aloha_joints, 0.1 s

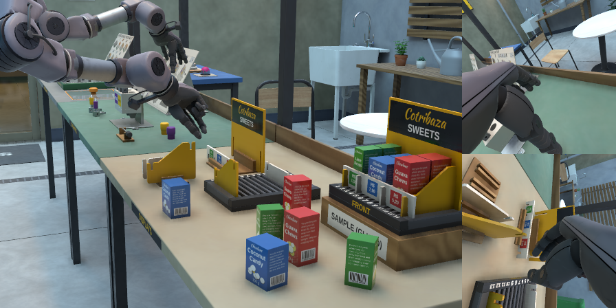R joints -34 26 116 7 -31 -31, 343 -398 143, 36 -45 -82, 78 63 -1, 22, tips 14 28 125, 22 65 125, 5 66 125, -11 40 66, -27 38 59. L joints 32 -13 74 147 64 -139, 687 98 252, 23 -4 -97, -83 -54 -17, 96, tips 15 12 123, 26 -105 124, 5 -106 125, -16 -106 122, -40 -102 103. Torso joints 652. Base. Camera -611 -1488 460, 68 69 -25, 71 -70 1
[0.552, -0.223, 1.299, 2.567, 1.111, -2.425, 1.00, 0.015, 0.012, 0.123, 0.026, -0.105, 0.124, 0.005, -0.106, 0.125, -0.016, -0.106, 0.122, -0.040, -0.102, 0.103, -0.599, 0.449, 2.020, 0.126, -0.549, -0.547, 0.23, 0.014, 0.028, 0.125, 0.022, 0.065, 0.125, 0.005, 0.066, 0.125, -0.011, 0.040, 0.066, -0.027, 0.038, 0.059, 0.652, 0.000, 0.000, 0.000]

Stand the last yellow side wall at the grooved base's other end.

[0.551, -0.223, 1.299, 2.566, 1.110, -2.424, 1.00, 0.015, 0.012, 0.123, 0.026, -0.105, 0.124, 0.005, -0.106, 0.125, -0.016, -0.106, 0.122, -0.040, -0.102, 0.103, -0.664, 0.477, 2.084, 0.306, -0.529, -0.768, 0.23, 0.015, 0.029, 0.125, 0.022, 0.065, 0.125, 0.005, 0.066, 0.125, -0.012, 0.041, 0.065, -0.027, 0.038, 0.059, 0.652, 0.000, 0.000, 0.000]
